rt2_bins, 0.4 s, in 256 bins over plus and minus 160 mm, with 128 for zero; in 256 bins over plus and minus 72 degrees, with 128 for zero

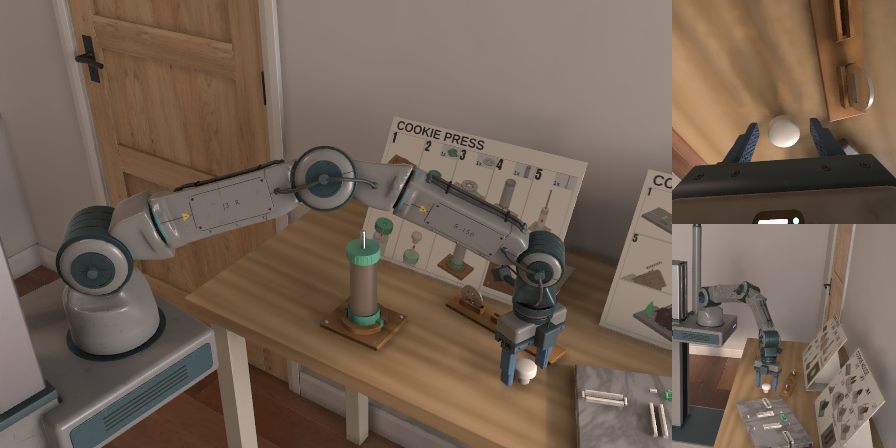R 490 -542 26, 0 1 -100, 96 -29 0, 68. Base. Camera -410 -952 887, 63 58 -52, 67 -74 -3

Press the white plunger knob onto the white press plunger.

0 128 128 128 128 128 128 190 128 128 128
